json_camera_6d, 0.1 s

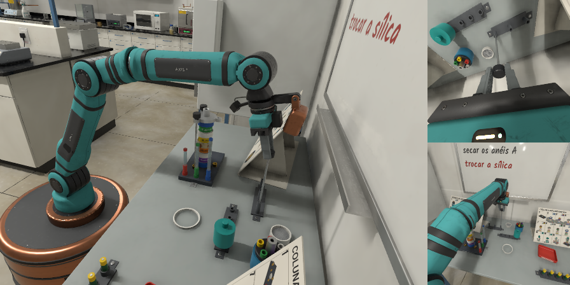R 153 26 703, 20 90 38, 40 -43 81, 26. Camera 588, 7 -87 -49
{"arm": {"position": [0.153, 0.026, 0.703], "rotation": [-0.892, 0.011, 0.452, 0.404, -0.429, 0.808], "gripper": 0.026}}

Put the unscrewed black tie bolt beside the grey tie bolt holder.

{"arm": {"position": [0.152, 0.031, 0.705], "rotation": [-0.892, 0.012, 0.452, 0.404, -0.430, 0.807], "gripper": 0.018}}
